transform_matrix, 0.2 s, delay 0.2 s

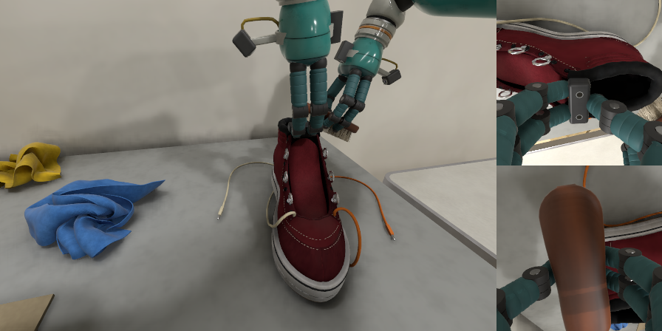R 577 -263 919, -9 41 -91, -98 12 15, 27, tips 0 -22 145, 12 21 145, -12 23 146. L 487 -163 952, 8 -16 -98, 97 -23 12, 12, tips 0 14 144, 12 -15 146, -12 -14 146. Base. Head -12 30. Camera 196 -19 1061, 85 -18 -50, -21 -98 0
right matrix: -0.173 -0.981 -0.087 0.577 -0.904 0.123 0.410 -0.263 -0.391 0.150 -0.908 0.919; gripper: 0.027; thumb: 0.000 -0.022 0.145; index: 0.012 0.021 0.145; middle: -0.012 0.023 0.146
left matrix: 0.241 0.967 0.085 0.487 0.961 -0.225 -0.163 -0.163 -0.138 0.121 -0.983 0.952; gripper: 0.012; thumb: 0.000 0.014 0.144; index: 0.012 -0.015 0.146; middle: -0.012 -0.014 0.146
base: 0.000 0.000 0.000
head: -0.209 0.526

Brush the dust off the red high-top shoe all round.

right matrix: -0.172 -0.981 -0.090 0.581 -0.903 0.120 0.412 -0.263 -0.394 0.152 -0.907 0.927; gripper: 0.012; thumb: 0.000 0.010 0.129; index: 0.012 -0.006 0.133; middle: -0.012 0.001 0.139
left matrix: 0.246 0.965 0.088 0.487 0.960 -0.229 -0.163 -0.164 -0.137 0.124 -0.983 0.951; gripper: 0.000; thumb: 0.000 -0.017 0.126; index: 0.012 0.011 0.134; middle: -0.012 0.011 0.134
